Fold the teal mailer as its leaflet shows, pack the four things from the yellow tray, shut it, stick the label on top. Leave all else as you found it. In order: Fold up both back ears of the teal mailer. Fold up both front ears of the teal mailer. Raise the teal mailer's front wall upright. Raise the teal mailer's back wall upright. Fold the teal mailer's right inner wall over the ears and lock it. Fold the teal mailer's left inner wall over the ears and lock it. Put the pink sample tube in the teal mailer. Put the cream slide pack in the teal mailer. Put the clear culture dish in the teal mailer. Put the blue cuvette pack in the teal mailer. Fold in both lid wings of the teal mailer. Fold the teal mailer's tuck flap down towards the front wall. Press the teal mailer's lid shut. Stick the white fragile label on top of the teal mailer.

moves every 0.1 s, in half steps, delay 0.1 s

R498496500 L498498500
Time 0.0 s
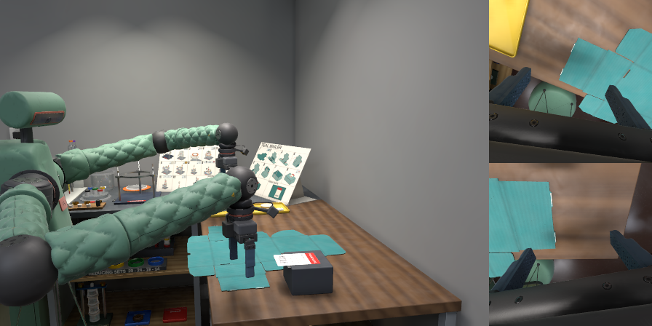C508 R494604493500600500535500406110e399566411 L480584642500600500535500406110e394544734

R498494500 L498494500
R498488500e511494504 L496488503e507498493
R496480503e509484505 L496480503e507488493
R496470503e509476505 L496472501e509480493
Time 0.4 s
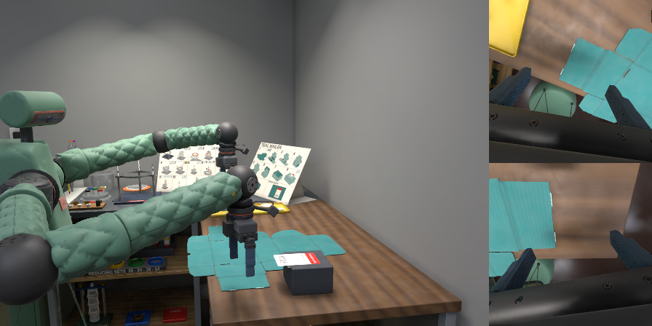C508 R494602493500600500535500406110e399565411 L480583642500600500535500406110e394543734

R496464501e511470504 L498466500e509474493
R498460500e511464504 L498460500e509468493
R498452500e511458506 L498454500e509462493
R498446500e511456506 L496446501e509458491
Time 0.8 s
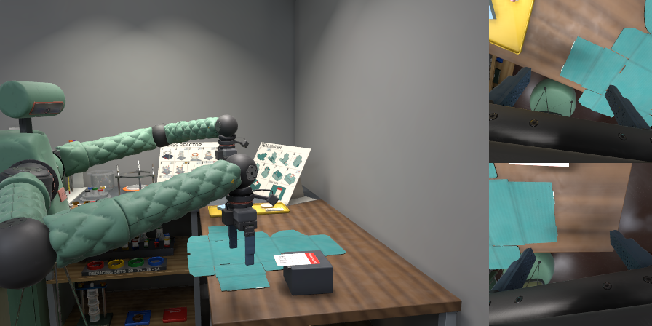C508 R494594493500600500535500406110e399558411 L480575642500600500535500406110e394536734

R498438500e513458506 L496440503e507456491
R498448502e513464506 L498450502e509464491
R496458503e511466506 L498458502e509468491
R498464502e511466504 L498462500e509470493
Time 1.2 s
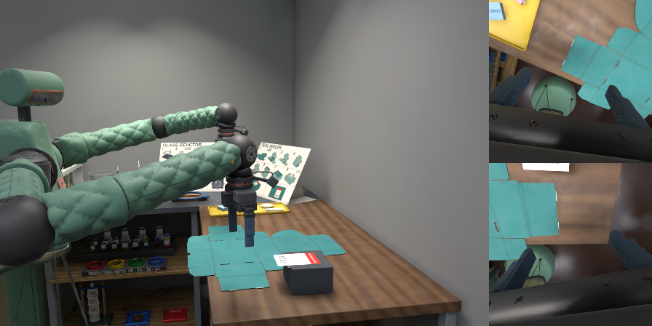C508 R494583493500600500535500406110e400548411 L480564642500600500535500406110e394526734

R498456500e511462504 L496458501e509466493
R496454501e511458504 L496456501e509462493
R496452501e511458504 L496452503e509462491
R498454502e511462506 L496454503e509466491
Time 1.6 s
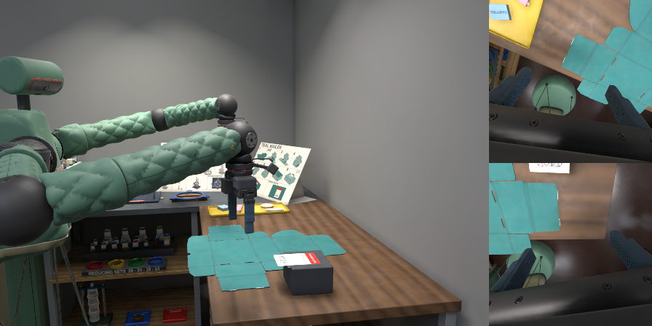C508 R494575493500600500535500406110e399540411 L480555642500600500535500406110e394517734

R498458502e513468506 L498460500e509470491
R498462502e511468506 L498464500e511470490
R496460501e511464504 L498460500e509468491
R496464501e511466504 L496464501e509472493
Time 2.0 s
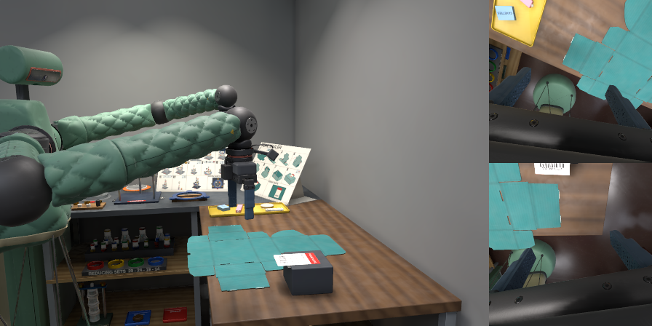C508 R494566493500600500535500406110e400531411 L480547642500600500535500406110e394509734

R496458501e511466506 L496460501e509470493
R496456501e511462506 L496454503e509464491
R498458502e511464506 L496458503e509466491
R498460502e513468506 L496464503e511472490
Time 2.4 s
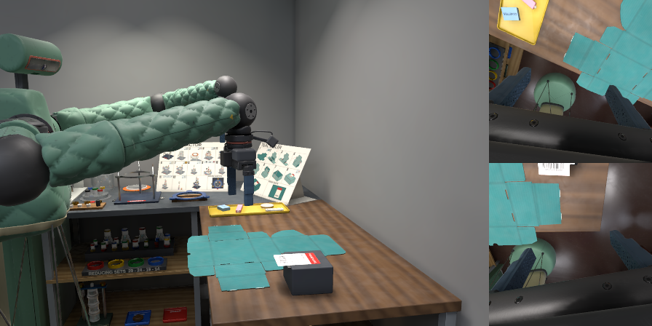C508 R494558493500600500535500406110e399523411 L480538642500600500535500406110e394500734

R498458500e513466506 L498460500e511468490
R498456500e511462506 L498456500e511464490
R496454501e511458506 L496454501e509464491
R496454503e511462506 L496456503e509466491
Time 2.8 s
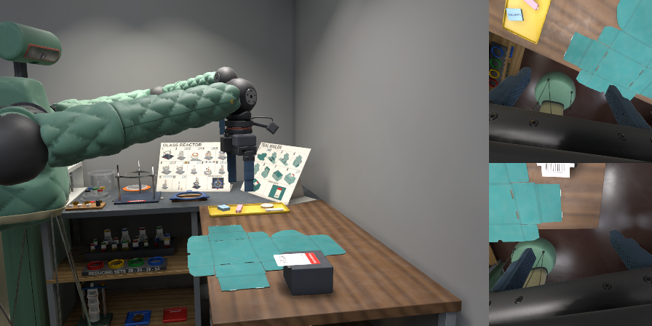C508 R494549493499600500535500406110e399514411 L480530642500600500535500406110e394492734

R496458503e513468506 L496462503e511470490
R496462501e513466506 L498460500e511470490
R498458500e513462506 L498456500e511466490
R498454500e513460506 L496456501e509464491
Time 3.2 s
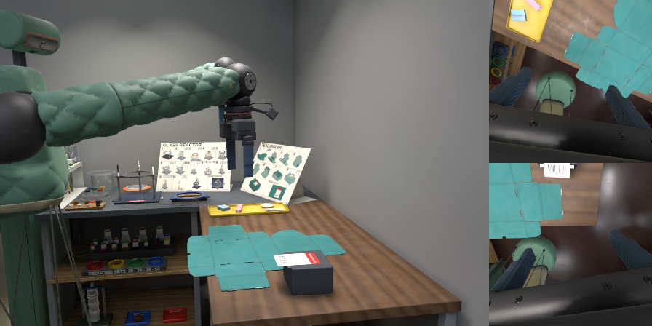C508 R494541493500600500535500406110e399505411 L480521642500600500535500406110e394483734

R496456503e513462506 L496458503e509466491
R496458503e513466506 L496460503e511470490
R496460501e513464506 L496460501e511468490
R498464500e511462506 L496464501e511468490
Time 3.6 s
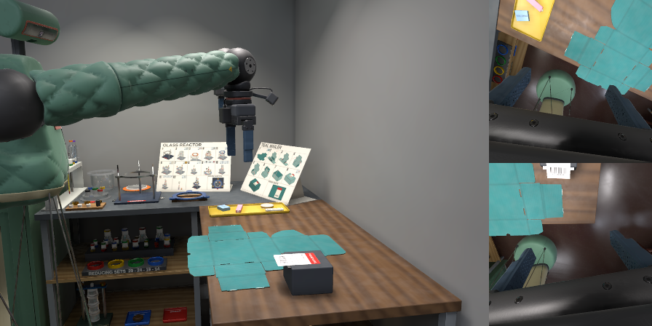C508 R494532493500600500535500406110e399497411 L480513642500600500535500406110e394474734

R498472500e511468506 L496474501e511476490
R496478503e513480506 L498480502e511486490
R496486503e513494506 L498488502e511496490
L496494501
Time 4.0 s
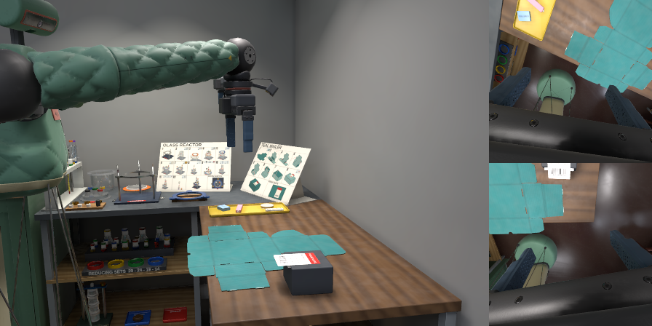C508 R494527493500600500535500406110e399489411 L480508642500600500535500406110e394468734

L496496501
hold
hold
hold
R496496501 B500499496
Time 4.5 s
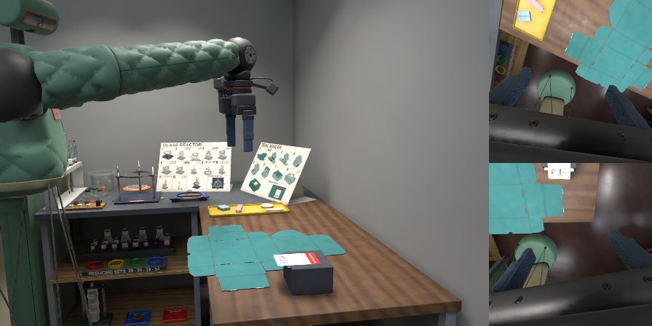C508 R494527493500600500535500406110e399489411 L480508642500600500535500406110e394467734

B501496484
B502491468
B502487454
B502484443
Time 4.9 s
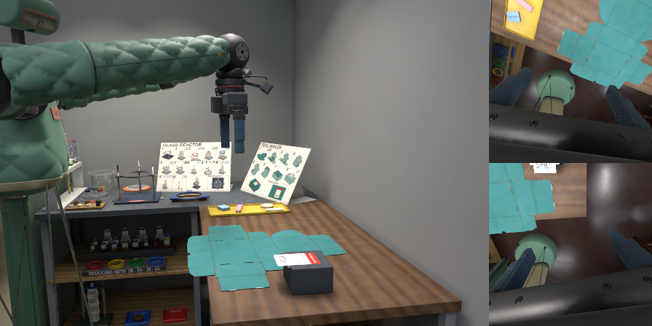C508 R489526478500600499528500404110e391489404 L485508628500600500528500404110e403467727

B502481436
B502481435
B502483439
B502485445
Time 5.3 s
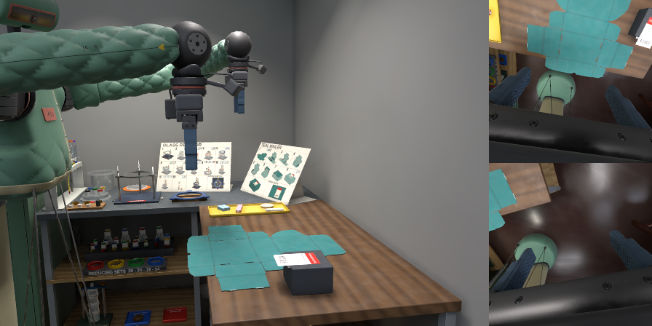C508 R469528435500600500509500400110e359489383 L494508582500600501509501400110e431467698

B501488457
B501492471
hold
hold
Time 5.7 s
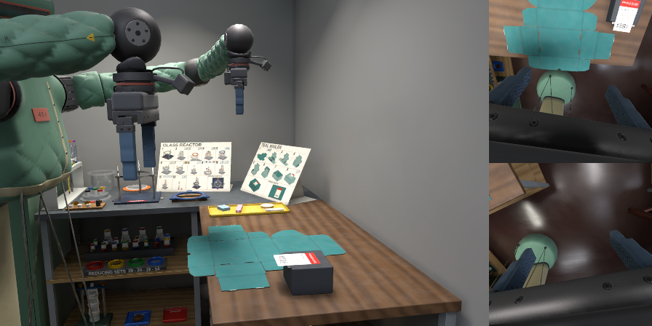C508 R453527414500600500499500400110e336489372 L494507558500600501499501400110e447467677

hold
hold
hold
hold
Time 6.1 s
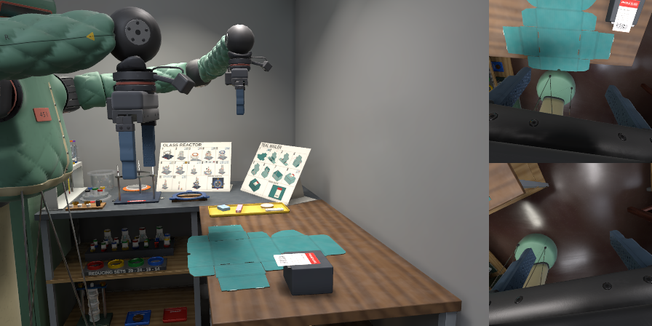C508 R454527415500600500498500400110e335489372 L495508558500600500498500400110e448467675

hold
hold
hold
R498496504 E503501
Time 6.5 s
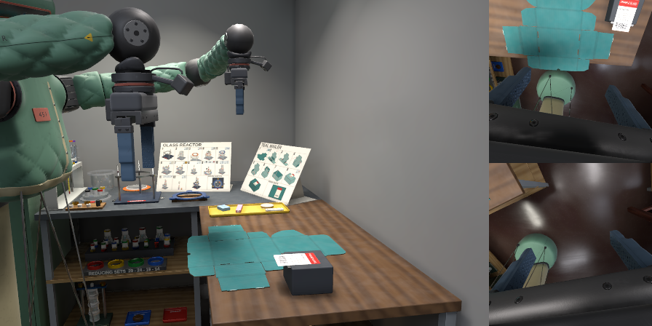C508 R453527414500600500498500400110e335489372 L495508557500600500499500400110e448467675

E520504
E549509
E583515
E610520
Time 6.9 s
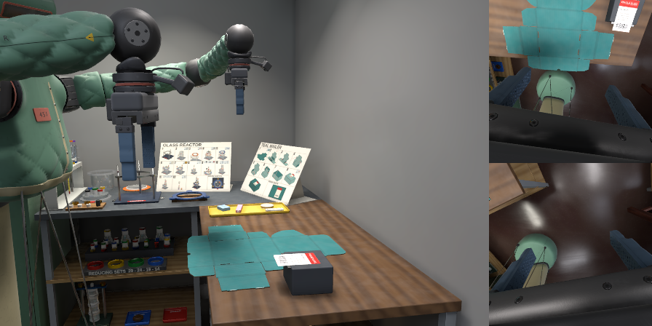C508 R454527414500600500499500400110e335489372 L495508558500600500499500400110e448467675

E624522
E621522
E605519
E574513
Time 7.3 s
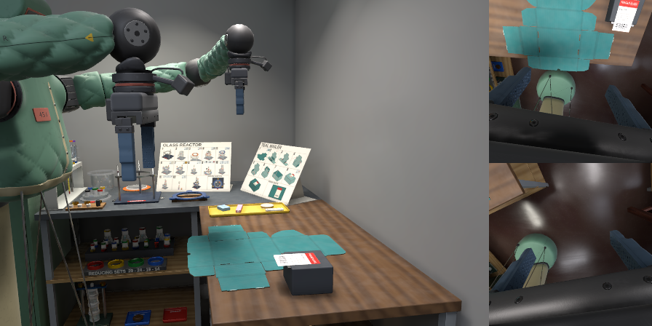C508 R454527414500600500499500400110e335489372 L495508558500600500499500400110e448467675

hold
hold
hold
hold
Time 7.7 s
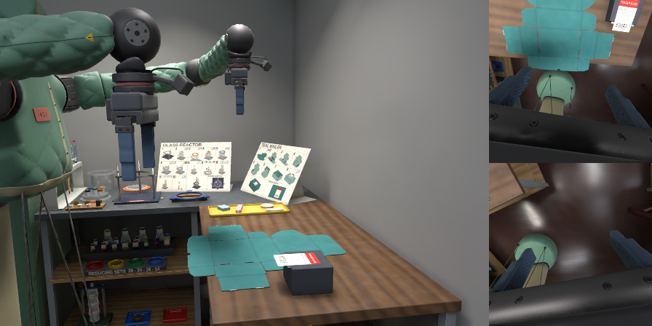C508 R453527414500600500499500400110e335489372 L495508558500600500499500400110e448467675

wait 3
L496498501
L494498498497498501500
L491500495495496503500
L489504490492494506500e506508487
